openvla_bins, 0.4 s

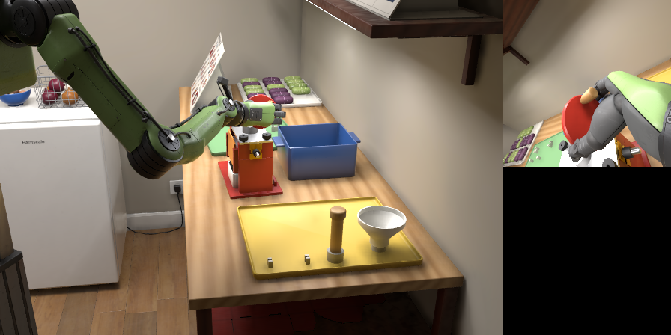R 24 -163 1580, -1 -11 99, 100 7 1, 89, tips 15 -4 124, 21 99 125, 4 101 125, -13 97 122. Base. Camera 763, -1 -91 -40

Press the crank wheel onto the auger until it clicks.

132 154 100 161 94 156 195 128 123 129 128 130 128 128 129 128 128 128 128 128 128 128
